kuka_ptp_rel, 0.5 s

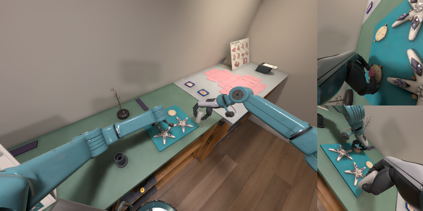R joints 70 36 -65 78 88 -60 -27, 573 -143 116, -6 7 -100, 51 86 3, 21, tips 15 27 124, 21 63 125, 4 63 125. L joints 52 13 -61 80 4 -86 51, 573 123 18, -1 31 -95, -100 -6 0, 14, tips 17 -26 107, 17 -65 108, 6 -44 68. Torso joints 293. Base. Head 10 44. Camera 155 14 572, 71 13 -70, 18 -98 0

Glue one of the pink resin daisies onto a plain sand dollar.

R: GRIP(5.9)
L: PTP_REL {A1 -0.19, A2 -0.05, A3 0.07, A4 -0.14, A5 -0.19, A6 0.19, A7 0.00}
L: GRIP(12.0)
